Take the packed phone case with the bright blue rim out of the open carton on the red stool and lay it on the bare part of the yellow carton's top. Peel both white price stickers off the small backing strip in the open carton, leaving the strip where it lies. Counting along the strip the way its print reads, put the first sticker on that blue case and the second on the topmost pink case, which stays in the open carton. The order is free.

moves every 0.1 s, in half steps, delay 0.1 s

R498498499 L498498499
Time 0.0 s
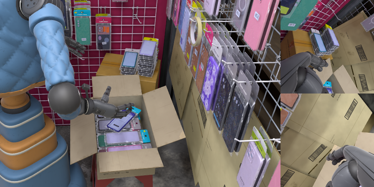C537 R488711518547509588579541454096t517487622i529606624m506607625r482607621e452648434 L429707608574520436447459426096t517513622i529394624m506393625r482393621e306684596

Lm500502500
Lm500519499r501511502
Lm500544486r504542495
Li500501500m500556464r505563468
Lm500543457r504553450
Lm500520468r501526456
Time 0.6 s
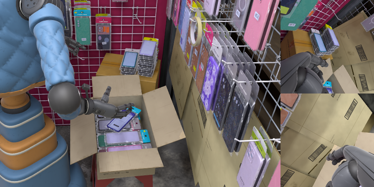C537 R488711518547509588579541454096t517487622i529606624m506607625r482607621e452648435 L429708608574520436447459426076t517513622i529395624m506446602r487448605e306684596

hold
Lm500502494r500501492
Rt503498500i500499500m500499500r500499500 Lm500500495r500500495
Rt515490496m500486501r501491501 Lr500499496
Ri500498500m500485501r501486503
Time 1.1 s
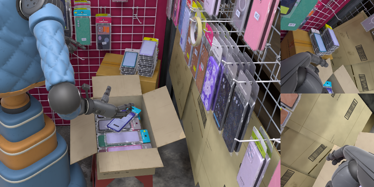C537 R488711518547509588579541454096t518486622i529605624m506606625r482606621e452648435 L429708608574520436447459426071t517513622i529395624m506457576r487461569e306684596

Rt515493496i500496501m500487501r501486502
Rt515497497m500486499r501486501
Rt515499497i500497501m500486499r501486500
Rt515500497m500486498r501486500
Rt515500496m500486497r501486499
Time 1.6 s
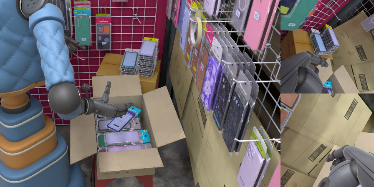C537 R488711518547509588579541454096t544477616i529601625m506582625r484584623e452648435 L430707608574520436447459426071t517513622i529395624m506456575r487460567e306684596

Rt515501495m500487496r501486498
Rt515501495m500487496r501486497
Rt515501494m500488495r501487496
Rt514502493m500488494r501487496
Rt514502493m500488494r501488495
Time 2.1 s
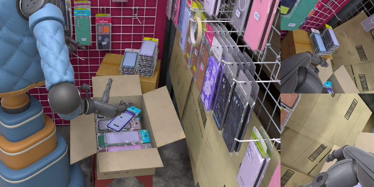C537 R488711518547509588579541454086t567479609i528600625m506562619r486562620e452648435 L429707608574520436447459426071t517513622i529395624m506456575r487460567e306684596

Rt513502492m500489493r501488494
Rt513503492m500490493r501488494
R498496499t513503491m500490492r501489493
R496494499t512503491m500491492r501489492
Rt512504490m500491491r501490492
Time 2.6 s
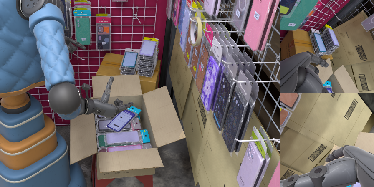C537 R488710518547509588579541454072t590483595i528600625m506543606r488542609e452648434 L430708608574520436447459426071t517513622i529395624m506456575r487460567e306684596

Rt511504490m500492491r501491491
Rt511505490m500493491r501491491
Rt510505489m500493490r501492491
R498498499501498498500t509505488m500494490r500493490 L501494498t500497501i499508501
R500494500498494493500t509505488m500495490r500493490 L511484490505506497500t500492502i499514502
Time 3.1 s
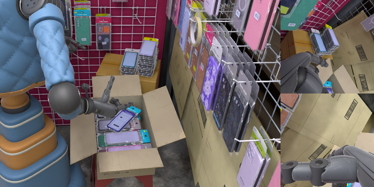C537 R488710518547508588579541454060t605490580i528600625m506533593r489529596e452648434 L430707608574520436447459426071t517513622i529395624m506456575r487460567e307684596

R503490503493490486500t508506488m500496491r500495491 L521474483511512497500t500488502i499516498
R507488504491484479500t508506488m500498493r500497492 L526468478513514497500t500490501i499513493
R509486504492480475500t507506487m500500494 L529466477513516497500t500490498i499512487
R509484504490478475500t506506487m500501496r500500495 L531466475516516496500t500490493i499511487
R507484506489478472500t506506487m500502496r500501496 L531464475514516495500t500489488i499510491
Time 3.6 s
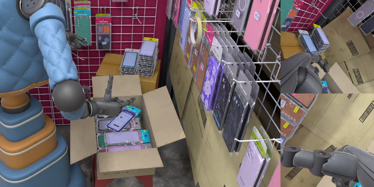C537 R490708519535507593590524464049t618499561i528600625m506529580r489523584e455646435 L436700602566525430437468429043t517498623i527419615m506456575r487460567e312686599

R507484506489478472500t505506486m500502496r500501496 L529464475514516495500t500489486i499505496
R507484506491478473500t504507486m500502496r500501496 L529462475516516496500t500490490
R509482506491478473500t503507487m500502497r500501496 L529462475514516495500t500492496
R509482504489478472500t502505491m500502497r500501496 L529464475513516497500t500497501i499507498m500500499r500500498
R509482504489478472500m500502497r500501496 L529464475513516497500t500497499i500503500m500500501r500500499
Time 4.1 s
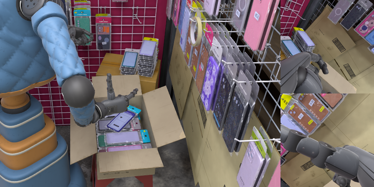C537 R492704521517511598599495483041t625509540i528600625m506532574r489525577e461643436 L445691595556533424425480436024t517482609i526426609m506456575r487460567e323687604

R509482506489476472500m500502497r500501496 L529464475514516495500t501496498i500504499m500500499
R507482506489476472500m500502497r500502496 L531464475516516496500t501488495i499507497m500500497r500500498
R507482506491478473500m500502497r500502497 L531462475516516496500t500499499i500499501m500499500r500500501
R508482508491478473500m500502497r500502497 L529464475514516495500m500500501
R508482508489478472500m500503497r500502497 L529464475514516495500
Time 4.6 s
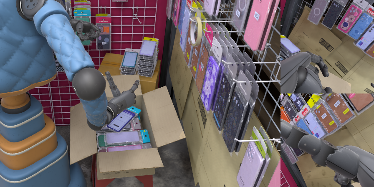C537 R494700523499519598595468507041t625510537i528600625m506535570r488527571e469637438 L454682587545542422416491447014t518475607i526433608m506456573r487460566e336687610

R509482506489478472500m500503497r500502497 L530462473514516495500e554482537
R506480508491478473500r500502497 L530462473514516495500i500499500e555474550
R506480508491478473500m500503498r500502497 L529464477513516497500e555468552
R508482508489478472500r500502497 L527464474513516497500e557464544
R508482508489478472500r500502497 L528464472514516495500e558468530
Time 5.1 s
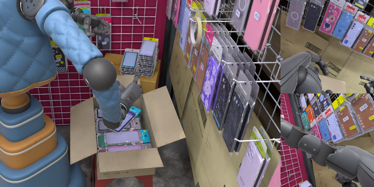C537 R497696525485532594579447531043t625510537i528600625m506540565r488531566e476631441 L463673580534551421408501460019t517479607i526429609m506456575r487460567e351681620

R507480506489478472500r500503497 L529464475514516495500
R506480508490478475500 L525466477513514497500
R506480510490478475500r500503498 L517472482509510496500
R504480507489478472500r500503498 L508486492505506497500
R504480507489476472500r500503497
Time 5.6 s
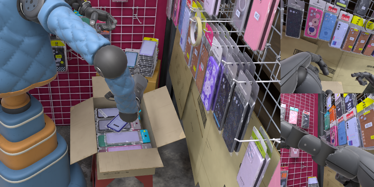C537 R499692527476547585554434552043t625510537i528600625m506541565r487535562e483622445 L470665574526559424404507473019t517479607i526429609m506456575r487460567e365674625

R506480510489476472500r500502498
R506480508489478472500
R504480507491478473500
R504480509491478473500
R504480509489478472500
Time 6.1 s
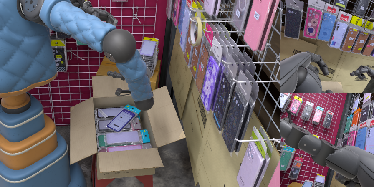C537 R501688529473562573522430568043t625510537i528600625m506541565r487537560e489612450 L470665574526559424404508473019t517479607i526429609m506456575r487460567e366673625

R504480509489478472500
R504480507488478474500
R504482507488478474500
R502482509491478473500
R502482509492480475500
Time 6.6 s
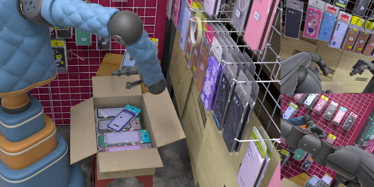C537 R503685531476576560489436576043t625510537i528600625m506541565r487537560e493601456 L470665574526559424404508473019t517479607i526429609m506456575r487460567e366673625

R501484504492484481500
R499488502495490488500
R498494501498494493500
hold
hold
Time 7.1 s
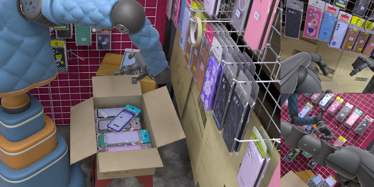C537 R504683532481582554472443577043t625510537i528600625m506541565r487537560e494595460 L470665574526559424404508473019t517479607i526429609m506456575r487460567e366673625

hold
hold
L496496499
R496496501 L494494498
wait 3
R496498499 L498500501
R496504499e498514493 L498506501e502510499
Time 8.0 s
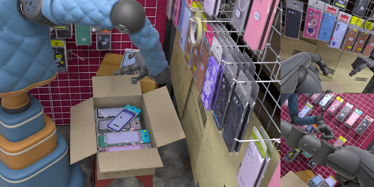C537 R504683532480582554472443577043t625510537i528600625m506541565r487537560e494595460 L470665574526559424404508473019t517479607i526429609m506456575r487460567e366673625

R496512499e495526488 L498514501e503520497
R498522499e496532491 L498522499e505530495
R498528499e499536496 L498528499e505536497
R498536499e501542496 L496536501e504542499
R498540501e501548496 L496542501e502546499
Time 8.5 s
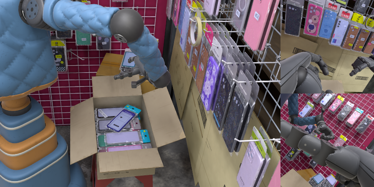C537 R504688532480582554472443577043t625510537i528600625m506541565r487537560e494601458 L470671574526559424404507473019t517479607i526429609m506456575r487460567e366680624

R496548499e501554496 L498548499e501550496
R496546499e502550499 L498544499499500502500e503548497
R498538499e503540503 L498538499e504544499
R498534501498500499500e505536505 L496536499e504544501
R496534501e505536505 L496536499e504546501
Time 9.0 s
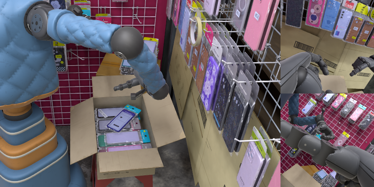C537 R504701532480582554472443577043t625510537i528600625m506541565r487537560e494614457 L470684574526559424404507473019t517479607i526429609m506456575r487460567e367693624

R496536499e507538506 L498538499e504546501
R498534499e506536508 L498536499e504544501
R498534499e506534508 L498534499e504544501
R498536499e506538508 L498536501e504544501
R496536499e506538508 L498536501e504546501
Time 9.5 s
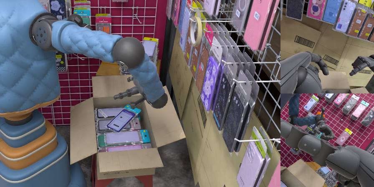C537 R504713532480582553472443577043t625510537i528600625m506541565r487537560e496626460 L470696574526559424404507473019t517479607i526429609m506456575r487460567e368708624

R496534501e508536508 L496536499e506546502
R496534499499500502500e508534510 L496534499e506546502
R498538499e508538510 L498538499e506546502
R498538499e508538510 L498538499e506546502
R498538499e508538508 L498538499e504546501
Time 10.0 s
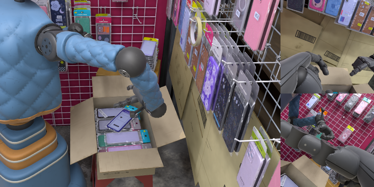C537 R504724532480582553473443578043t625510537i528600625m506541565r487537560e498633462 L470706574526559424404507473019t517479607i526429609m506456575r487460567e368719624

R498536499e508536510 L498536499e504546501
R496534499e510532511 L498536499e506546502
R496534501e510534511 L498536501e506546502
R498534501e508534510 L496534501e506546502
R498536499e510534511 L496536499e506546500
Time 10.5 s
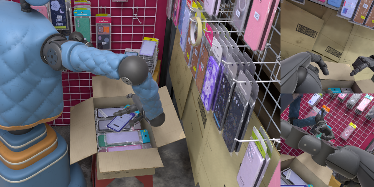C537 R504735532480582553473443578043t625510537i528600625m506541565r487537560e500642465 L470717575525559424404507473019t517479607i526429609m506456575r487460567e370732624

R498536499e510536511 L498536499e506546500
R498534499e510534511 L498536499e506546500
R496534499e509532513 L498534499e506546500
R496534499e509534513 L498534499e506546500
R498536499e510538511 L496536499e504546499
